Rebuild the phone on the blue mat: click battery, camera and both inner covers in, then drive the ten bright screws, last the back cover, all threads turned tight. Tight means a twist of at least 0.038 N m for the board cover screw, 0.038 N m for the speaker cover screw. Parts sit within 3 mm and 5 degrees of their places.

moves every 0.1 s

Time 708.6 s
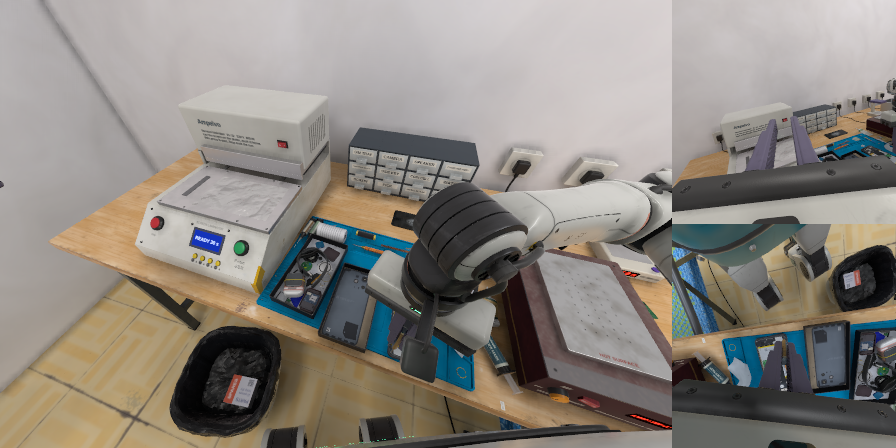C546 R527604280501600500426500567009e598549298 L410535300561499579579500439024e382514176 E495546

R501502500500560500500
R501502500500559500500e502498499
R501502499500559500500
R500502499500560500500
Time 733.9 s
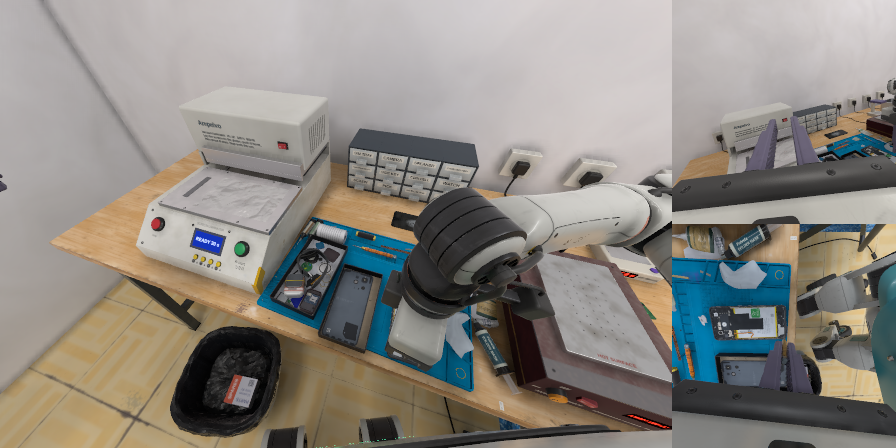C546 R527605280500600501456500410009e599550298 L410536300561499579579500439024e382515176 E495546

R501503500500558500500
R501502500500559500500
R501502500500559500500
R501503500499560500500
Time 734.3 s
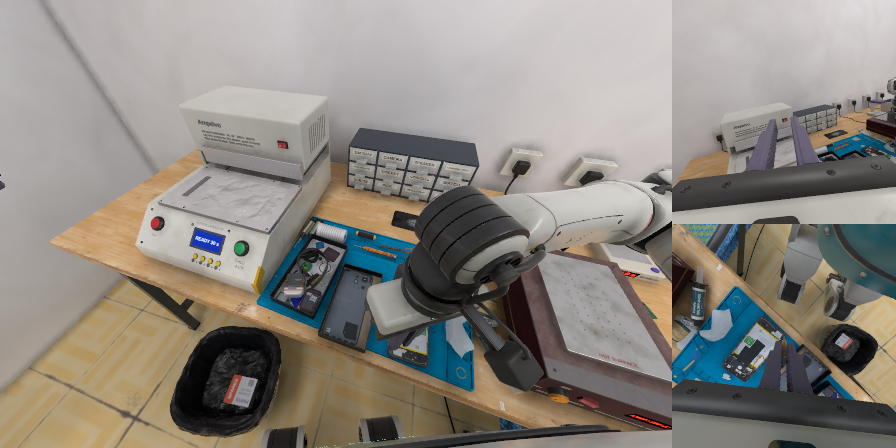C546 R527605280500600501401500484009e599549298 L410536300561499579579500439024e382514176 E495546

R501503500499560500500
R501502500500560500500
R500502500500560500500e499499500
R500503500500560500500
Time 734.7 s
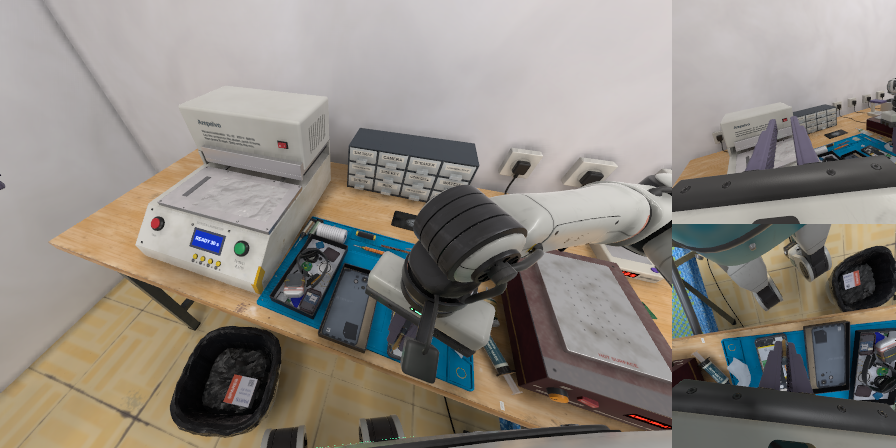C546 R527605280500600500426500567009e599549298 L410536300561499579579500439024e382515176 E495546

R500503500500560500500
R501502499500560500500
R501503499500560500500e502499500
R500503499499560500500
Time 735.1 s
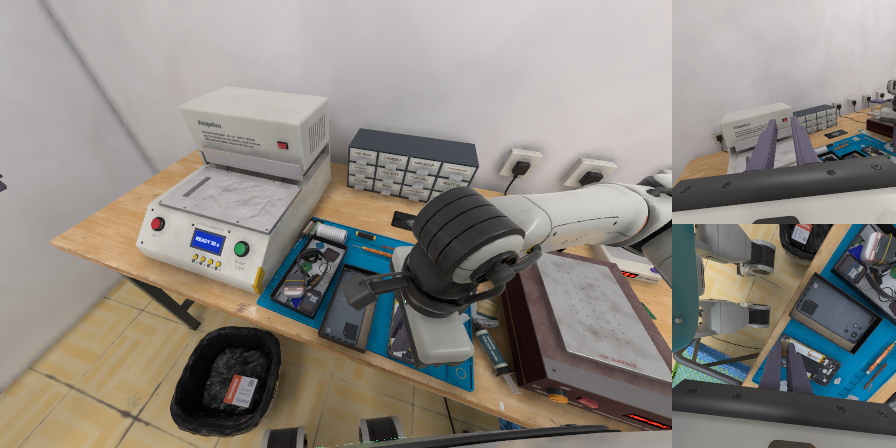C546 R527605280500600500505500600009e599549298 L410536300561499579579500439024e382515176 E495546

R500502500499560500500
R500503500500559500500
R500503500500560500500
R500503499500560500500
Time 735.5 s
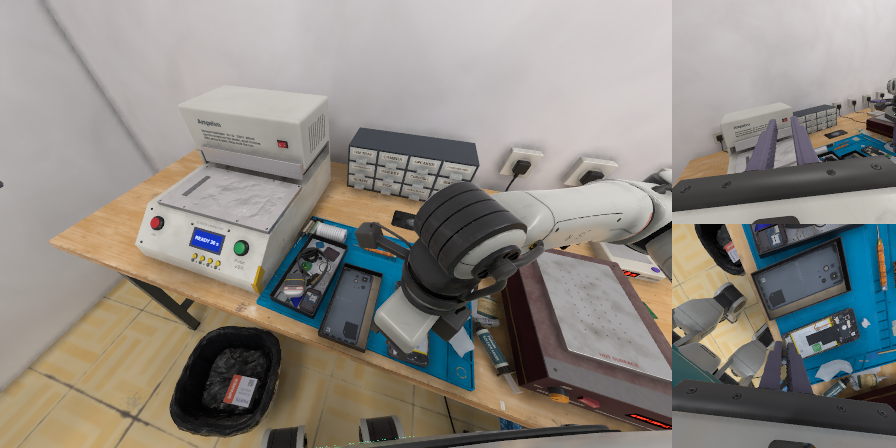C546 R527604280500600499581500559009e599549298 L410535300561499579579500439024e382514176 E495546

R501503499500560500500
R501503500500560500500
R500503500499560500500
R500503500499555500500
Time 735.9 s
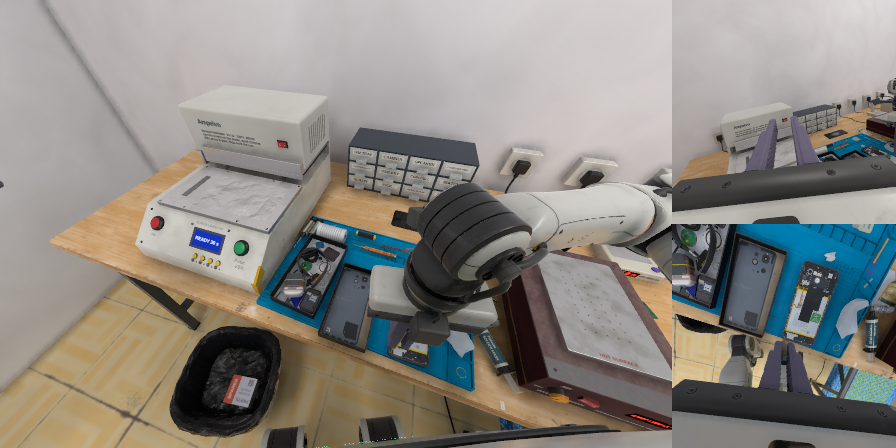C546 R527604280499600500596501474009e599550297 L410535300561499579579500439024e382514176 E495546

R500503499500535499500e499499501
R500503499500513499500
hold
R501503500499501500500
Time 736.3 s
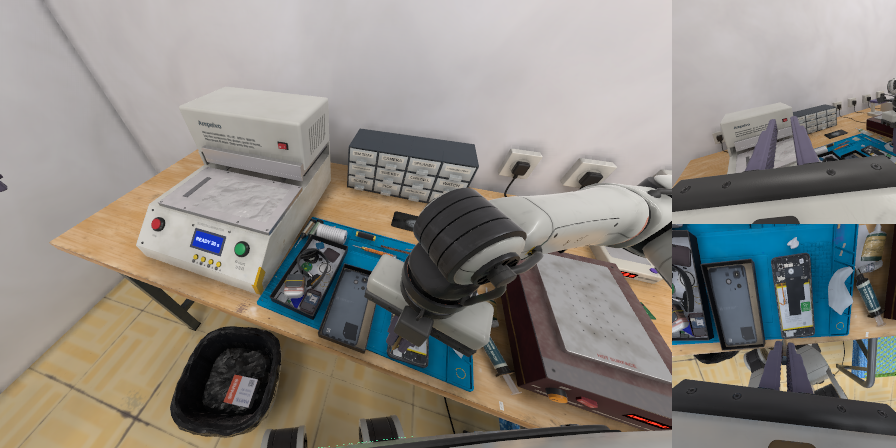C546 R527605280500600500584500446009e599550298 L410536300561499579579500439024e382515176 E495546

hold
hold
R500501500
R500499500500497500500
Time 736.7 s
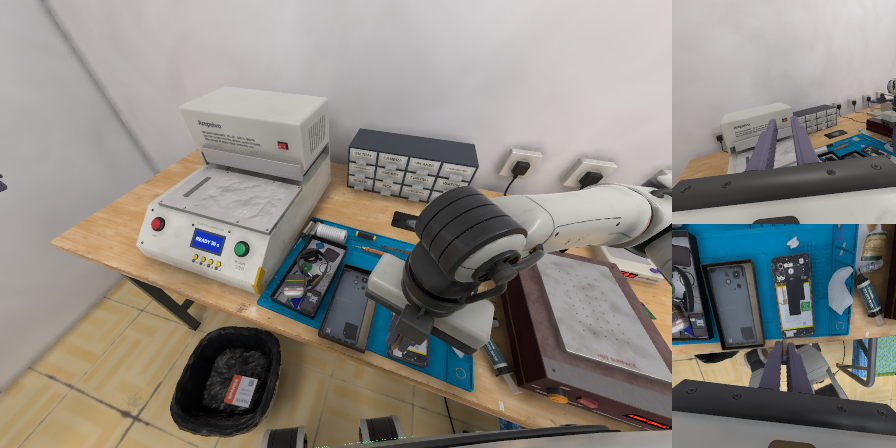C546 R527605280499600500584500446009e599550297 L410536300561499579579500439024e382515176 E495546

R500499500500476500500
R500499500500454500500
R500499500500444500500
R500500500500442500500
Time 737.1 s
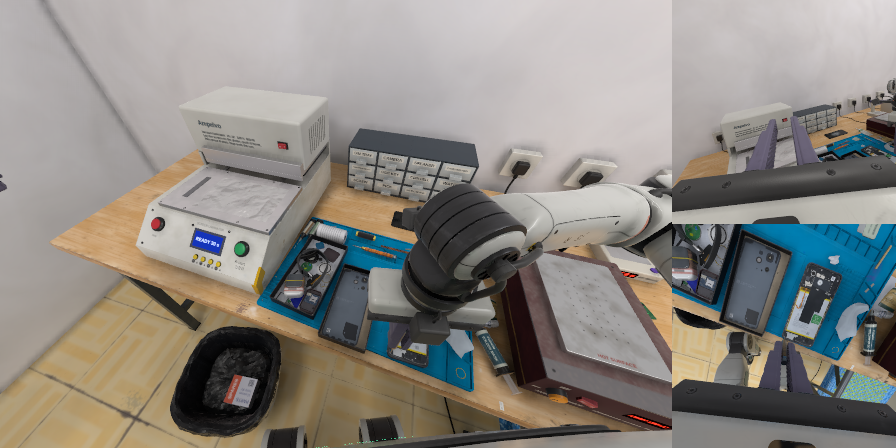C546 R527605280500600499600500501009e599550298 L410536300561499579579500439024e382515176 E495546

R500500500500441500500
R500500500500441500500
R500500501500442500500
R501500501500442500500e500498500
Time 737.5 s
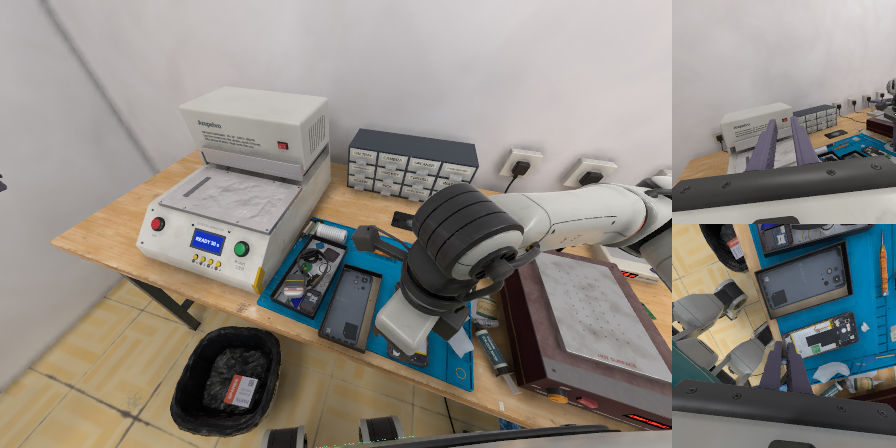C546 R527605280500600499562500579009e598551298 L410536300561499579579500439024e382515176 E495546

R501500500500442500500
R500500500500442500500
R500500501500441500500
R500500501500441500500
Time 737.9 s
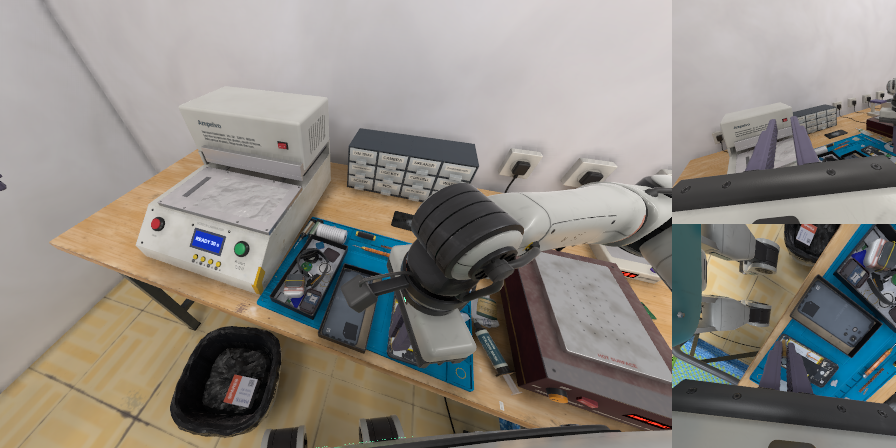C546 R527605280501600500478500597009e598550298 L410536300561499579579500439024e382515176 E495546

R500500500500442500500
R500500500500442500500
R499500500500442500500e500496501
R499500500500442500500
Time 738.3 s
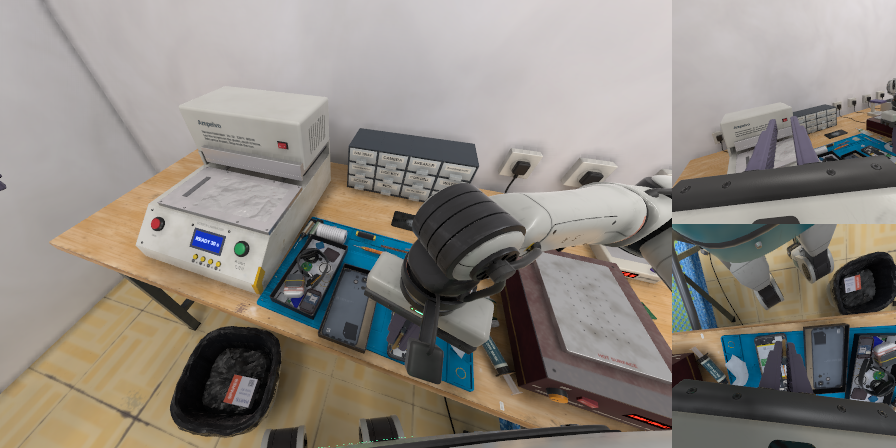C546 R527604280500600500410500544009e598549298 L410536300561499579579500439024e382515176 E495546

R500500500500441500500
R500500500500441500500
R500500500500442500500
R499500500500442500500
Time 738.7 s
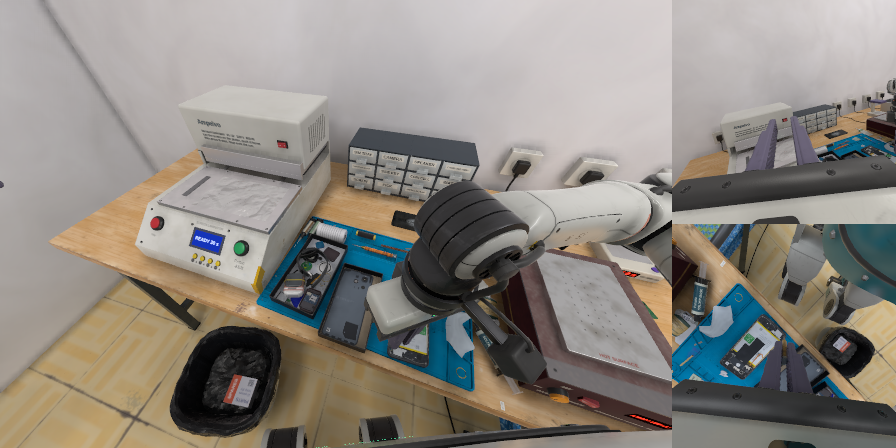C546 R526604280500600500409500458009e599549298 L410536300561499579579500439024e382514176 E495546

R500500499500441500500
R500501499501445500500
R500502499501466500500e500498500
R501503499500493500500
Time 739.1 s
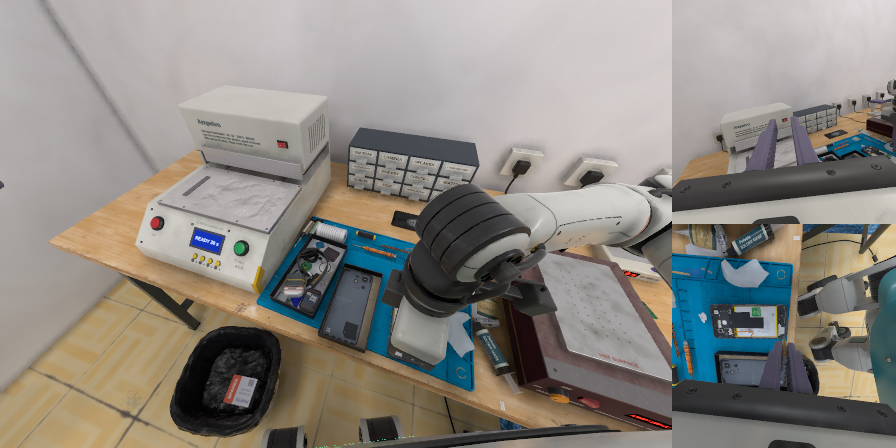C546 R526604280499600501459500409009e599550298 L410536300561499579579500439024e382514176 E495546

R501503500500523500500
R501503500500547500500
R500503500499557499500
R500503500499559500500
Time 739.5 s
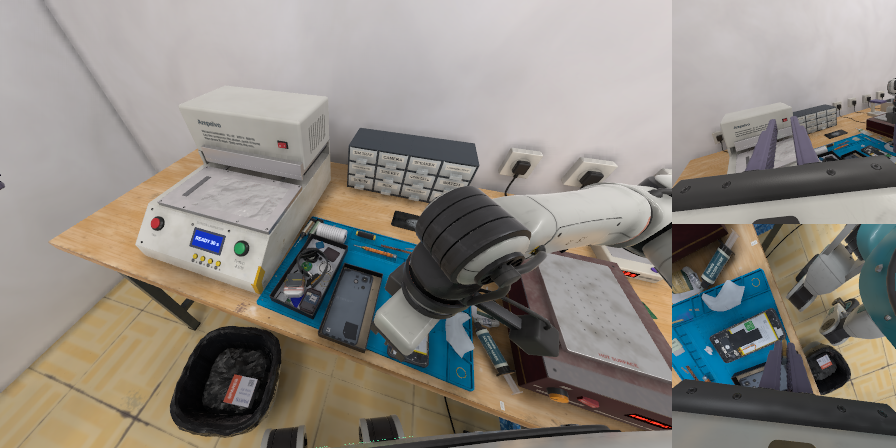C546 R527605280500600501418500443009e598550298 L410536300561499579579500439024e382514176 E495546

R501503500500560500500
R501502500500560500500
R501503500500560500500e501498500
R501503500500560500500
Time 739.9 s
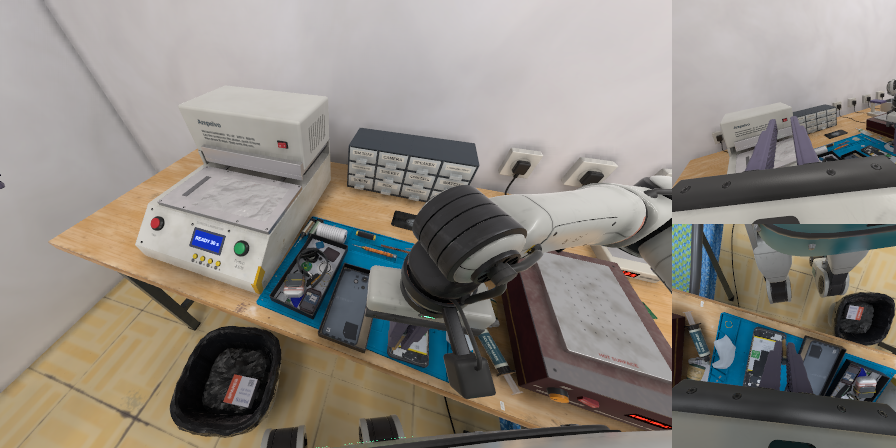C546 R527605280500600501404500528009e598550298 L410536300561499579579500439024e382514176 E495546

R501502500500560500500
R501503500499560500500
R501503500499560500500
R501503499500560500500
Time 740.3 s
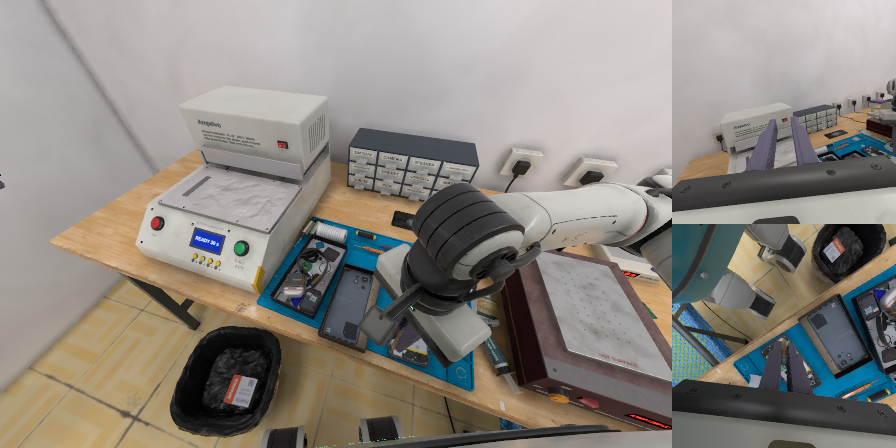C546 R527605280501600500462501592009e599550298 L410536300561499579579500439024e382514176 E495546

R500503499500560500500
R500503500500560500500
R500503500500559500500
R501503499500559500500
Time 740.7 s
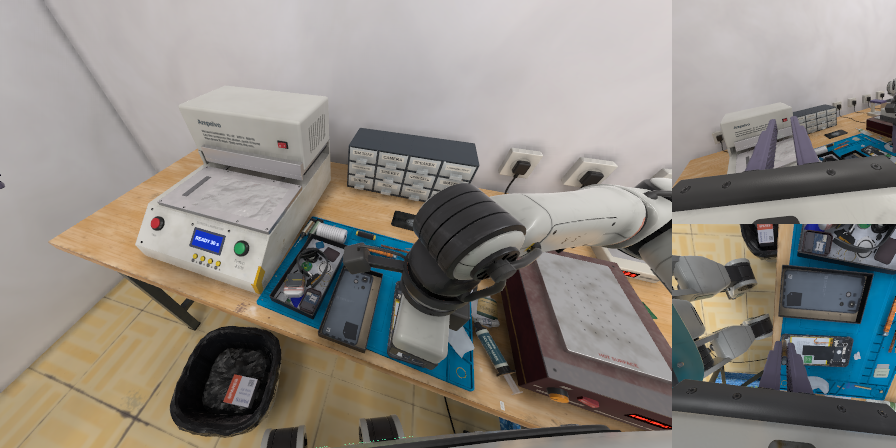C546 R527605280500600500547500588009e599551298 L410536300561499579579500439024e382514176 E495546

R501503499500560500500
R500503499499560500500e501500499
R500503500499560500500
R500503500499560500500
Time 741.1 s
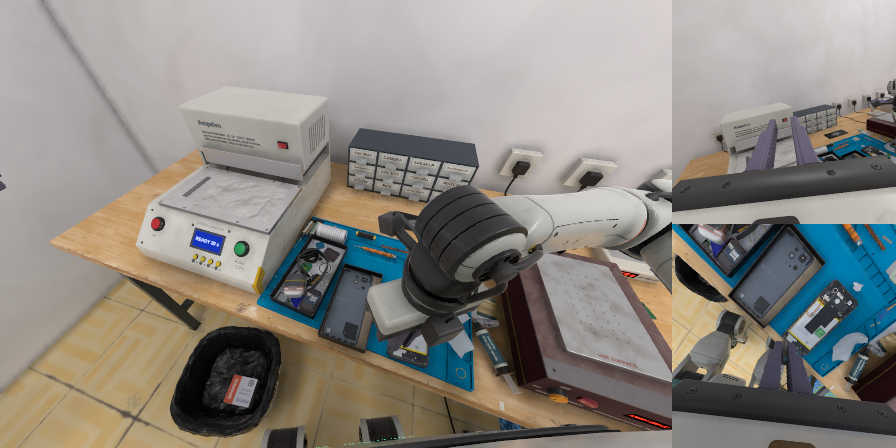C546 R527605280499600500598501518009e599551297 L410536300561499579579500439024e382515176 E495546

R500503500500560500500
R500503500500556499500
R500503500500535499500
hold
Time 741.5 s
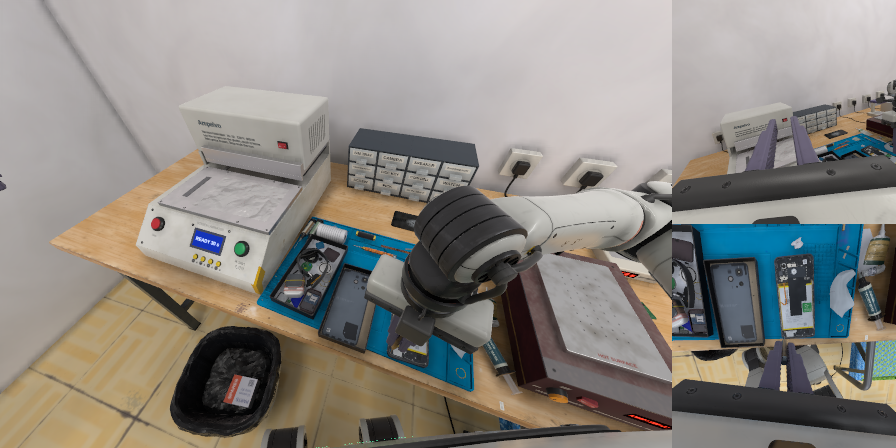C546 R527605280500600500585500448009e598552298 L410536300561499579579500439024e382515176 E495546

hold
R501503499499501500500
hold
R501502499500500500500
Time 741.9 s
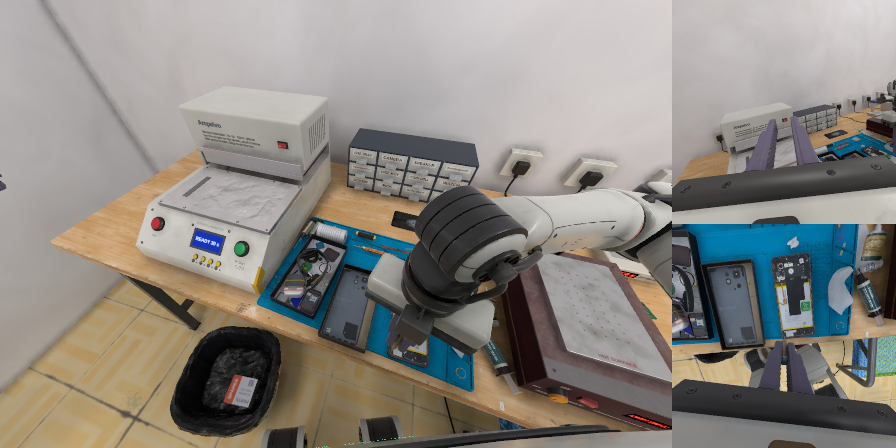C546 R527605280499600500584501446009e599552297 L410536300561499579579500439024e382515176 E495546

R500500500500496500500
R500497500499492500500e501493501
R500491500499491500500e500484502
R498484501500492500500e498478503
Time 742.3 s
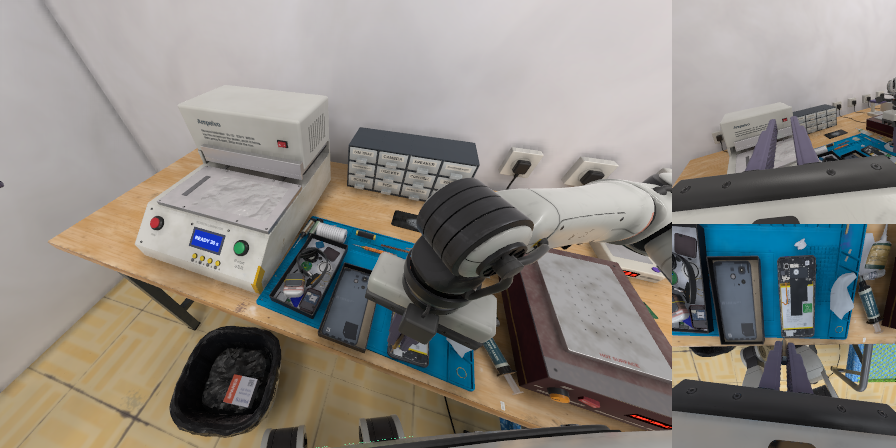C546 R527602280499600499589500455009e599548298 L410535300561499579579500439024e382514176 E495546

R488478505500498500500e487477508
R475477510500505500500
R461486515500510500500
R450495520500513500500
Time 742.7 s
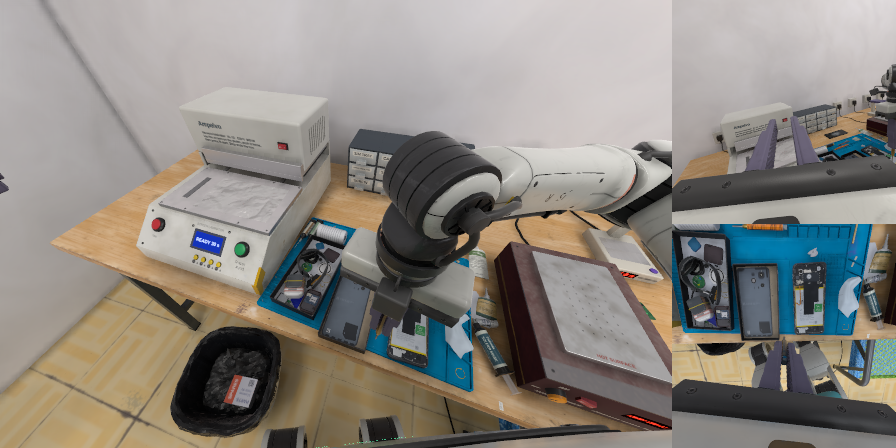C546 R519596283500600500588500453009e588542303 L410537300561499579579500439024e382515176 E495546

R445499522500514500500
R444500522501514501500
R445500522501514501500
R445501522501514501500
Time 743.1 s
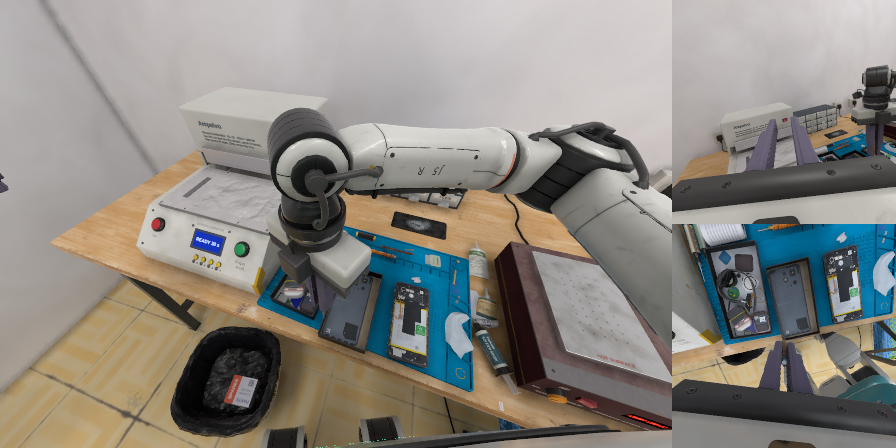C546 R492595293501600499575499434009e564540308 L410537300561499579579500439024e382515176 E495546

R444501522501514501500
R444500522501514501500
R445501523501514501500
R449503521501514501500
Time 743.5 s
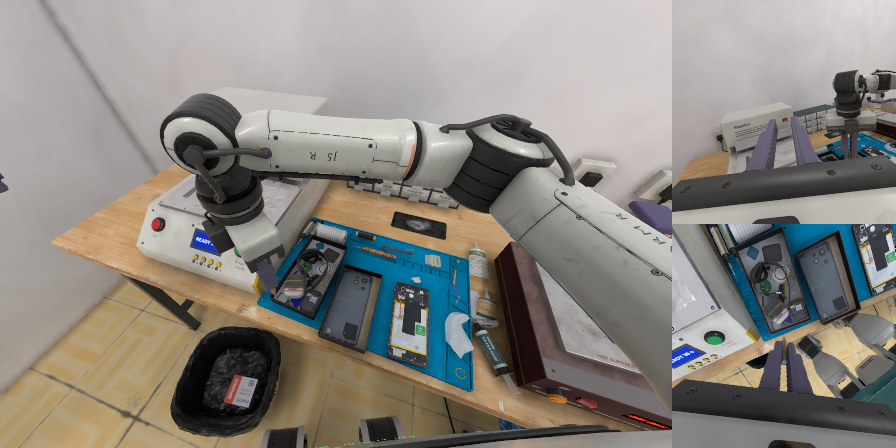C546 R471595301501600499561498421009e542538305 L410537300561500579579500439024e382515176 E495546

R466510514502509502500
R485517507502504502500
R496519503
R499516501
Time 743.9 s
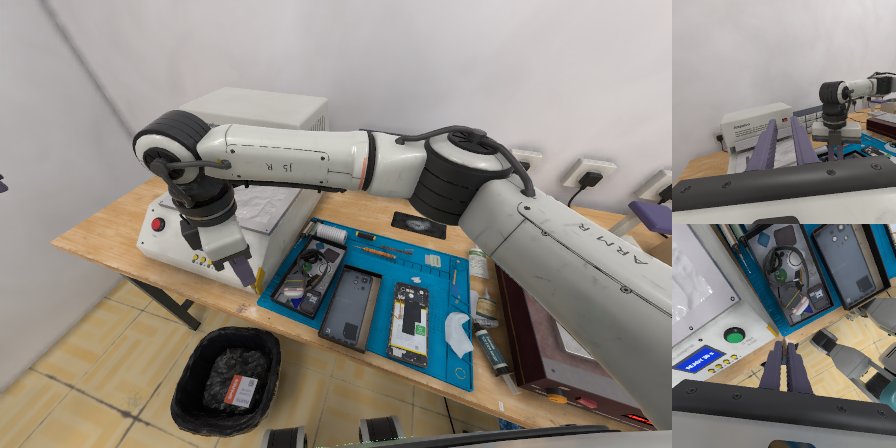C546 R458601306499600500552500414009e533540302 L410537300561500579579500439024e382515176 E495546

R500511500
R500506500
hold
R500501500
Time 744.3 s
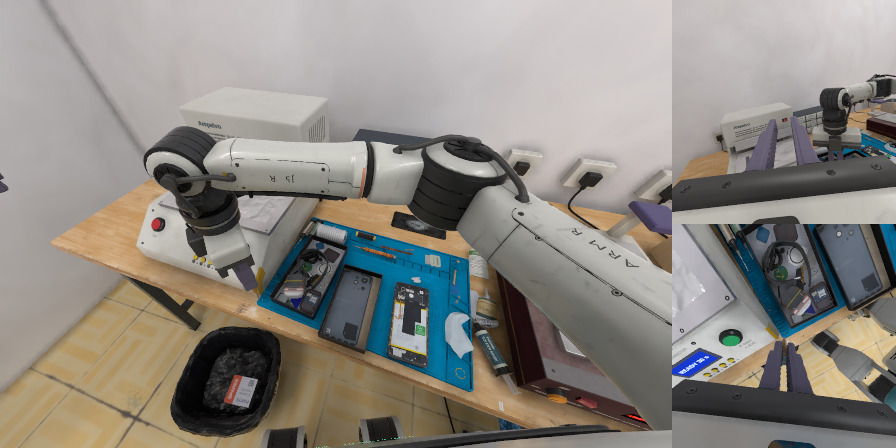C546 R458604306499600500552501414009e534542302 L410537300561499579579500439024e382515176 E495546

hold
hold
R502504502
R503507503
R503506502
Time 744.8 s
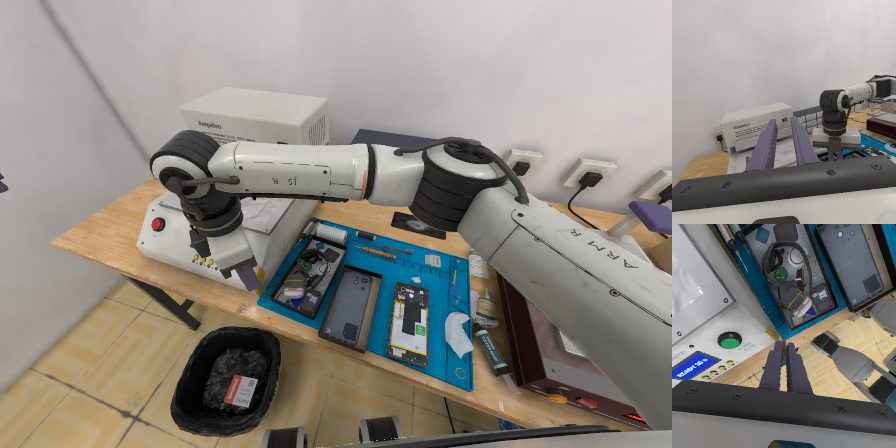C546 R459606307499600500552501414009e534542303 L410537300561499579579500439024e382515176 E495546

R501503500
hold
R499501499
hold
